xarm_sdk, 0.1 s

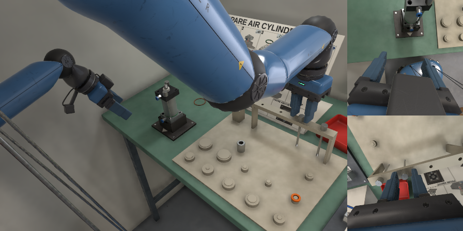R 604 -246 931, 0 0 -100, 23 97 0, 29. L 354 205 954, 46 -20 -86, -39 -92 0, 80. Base. Camera -8 -416 1431, 53 58 -61, 64 -75 -15
right.set_servo_cartesian([603.5, -245.9, 931.4, 179.9, -0.3, 166.5])
right.set_gripper_position(265)
left.set_servo_cartesian([354.0, 204.8, 954.5, 179.8, -30.2, -22.8])
left.set_gripper_position(724)
base.move(0.0, 0.0, 0.0)

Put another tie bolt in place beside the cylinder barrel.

right.set_servo_cartesian([603.5, -245.8, 928.1, 180.2, 0.0, 166.5])
right.set_gripper_position(84)
left.set_servo_cartesian([353.9, 204.9, 954.5, 179.8, -30.2, -22.8])
base.move(0.0, -0.1, 0.0)
